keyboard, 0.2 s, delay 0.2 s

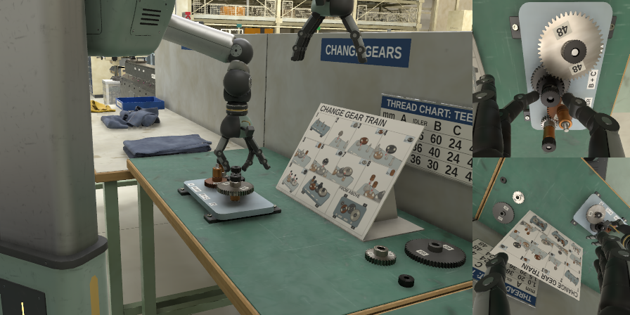R 212 29 1069, 0 100 0, -91 0 42, 126, tips 0 -75 145, 23 74 147, 0 74 147, -23 74 147. L 5 342 1240, 0 100 0, -94 0 -33, 33, tips 0 25 145, 23 -86 142, 0 -25 147, -23 -90 139. Base. Camera 450, 0 25 97, 100 -2 0

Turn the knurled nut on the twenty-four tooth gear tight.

L> q6 x9 thumb 0 -3 0 index 0 -4 -3 middle 0 3 0 ring 0 -3 -2
